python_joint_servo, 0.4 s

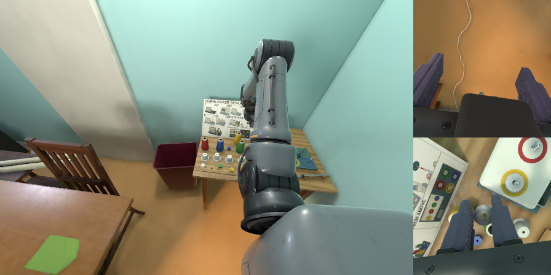R joints 8 128 -97 89 -22 25 41, -88 -817 232, -31 -19 -93, -54 84 1, 25. L joints 15 -9 -29 82 -1 -99 32, 463 -7 9, 0 0 -100, 0 -100 0, 94. Torso joints 411. Base. Head -86 44. Camera 166 -82 799, 5 -72 -69, -100 -7 0
right.servo_j([0.138, 2.233, -1.687, 1.547, -0.380, 0.429, 0.724])
right.gripper.move(0.025)
left.servo_j([0.263, -0.157, -0.512, 1.428, -0.021, -1.734, 0.554])
left.gripper.move(0.094)
torso.move(0.411)
base.move(0.000, 0.000, 0.000)
head.move(-1.501, 0.765)

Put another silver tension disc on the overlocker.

right.servo_j([0.242, 2.250, -1.898, 1.545, -0.373, 0.438, 0.823])
right.gripper.move(0.000)
left.servo_j([0.264, -0.157, -0.512, 1.427, -0.021, -1.734, 0.555])
